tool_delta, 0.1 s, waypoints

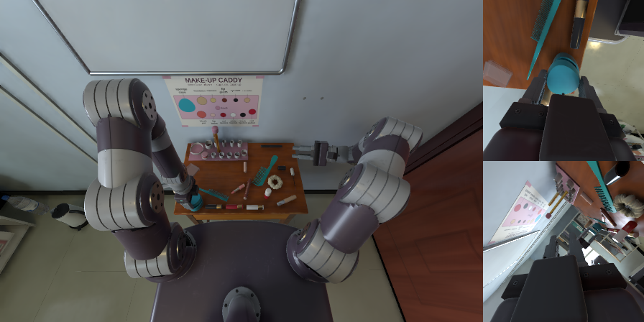R 229 611 439, -94 24 25, 3 77 -64, 23. L -208 707 268, 0 100 1, -7 1 -100, 65. Base. Head 0 57. Camera 1543, 0 84 54, 100 0 0

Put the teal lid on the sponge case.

R501500500500500500500 L499501503500500501499 B500500500 E501500
